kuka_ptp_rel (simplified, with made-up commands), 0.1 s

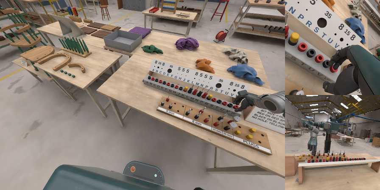R joints 85 83 -99 99 60 -47 44, 534 -452 118, 0 -3 -100, 97 -25 1, 37, tips 15 20 125, 23 73 125, 6 73 125, -10 41 65, -22 40 58. Torso joints 740. Base. Camera 126 10 614, 60 14 -79, 22 -98 0

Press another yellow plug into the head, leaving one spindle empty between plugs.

PTP_REL {A1 -0.48, A2 2.44, A3 0.25, A4 -0.42, A5 2.14, A6 1.36, A7 -3.57}
GRIP(37.4)
